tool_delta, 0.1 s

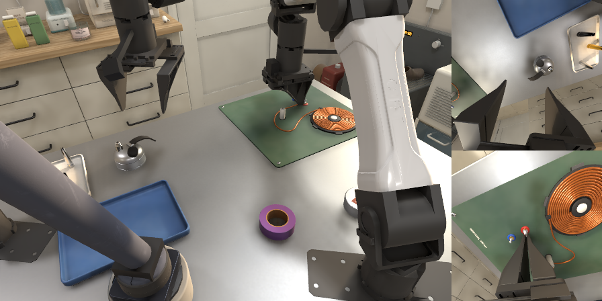R 163 384 663, -3 100 -1, 30 0 -96, 4. L -166 271 478, -2 100 5, -99 -3 16, 75. Camera 401, -4 62 78, 100 6 0

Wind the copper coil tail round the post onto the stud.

R500500500500500500515 L500500500500500500500
